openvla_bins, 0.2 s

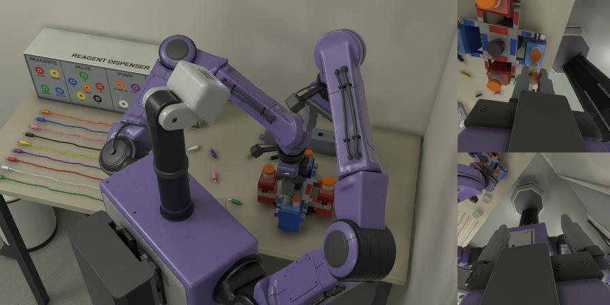R 195 -27 1198, 2 69 73, 63 56 -55, 94. L 157 91 1610, 2 69 73, -28 70 -66, 19. Base. Camera 1414, -2 -69 -72

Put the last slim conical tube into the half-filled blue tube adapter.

128 128 128 128 128 128 255 129 139 139 128 128 128 31 128 128 128
